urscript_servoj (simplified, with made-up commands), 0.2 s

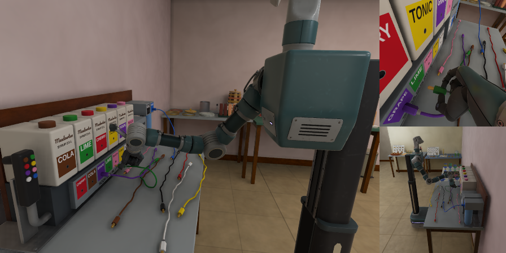R joints 31 18 -28 85 -7 -97 120, 628 -219 892, 43 12 -89, -2 -99 -14, 4, tips 18 33 107, 21 58 107, 6 45 62, -10 44 56, -22 42 51. Torso joints 781. Base. Camera 260 577 1290, 10 -97 -23, -99 -11 3
servoj([0.5404, 0.3220, -0.4963, 1.4873, -0.1274, -1.6943, 2.0967])
rq_move(245)
set_thumb([0.018, 0.033, 0.107])
set_index([0.021, 0.058, 0.107])
set_middle([0.006, 0.045, 0.062])
set_ring([-0.010, 0.044, 0.056])
set_little([-0.022, 0.042, 0.051])
set_torso([0.781])
set_base([0.000, 0.000, 0.0000])

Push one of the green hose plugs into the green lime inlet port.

servoj([0.5788, 0.2965, -0.4919, 1.3616, -0.1384, -1.6246, 2.1112])
rq_move(255)
set_thumb([0.020, 0.049, 0.097])
set_index([0.022, 0.043, 0.099])
set_middle([0.006, 0.045, 0.063])
